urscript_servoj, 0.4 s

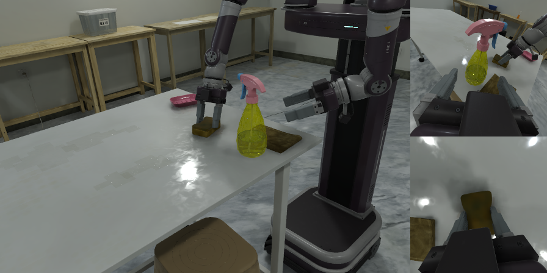R joints 8 47 69 41 64 9 -88, 514 -219 29, 33 10 -94, 30 -95 0, 53. L joints 11 60 33 97 -60 -74 -9, 467 82 150, 58 -73 -36, -78 -63 1, 94. Torso joints 851. Camera 1193 587 506, -57 -69 -45, -75 66 -5
servoj([0.1381, 0.8240, 1.1986, 0.7194, 1.1212, 0.1630, -1.5360]) # right
rq_move(111) # right
servoj([0.1980, 1.0470, 0.5829, 1.6891, -1.0394, -1.2921, -0.1516]) # left
rq_move(0) # left
set_torso([0.851])

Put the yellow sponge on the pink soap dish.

servoj([0.1336, 0.8251, 1.2050, 0.7131, 1.1244, 0.1639, -1.5370]) # right
rq_move(113) # right
servoj([0.1989, 1.0468, 0.5827, 1.6892, -1.0405, -1.2919, -0.1511]) # left
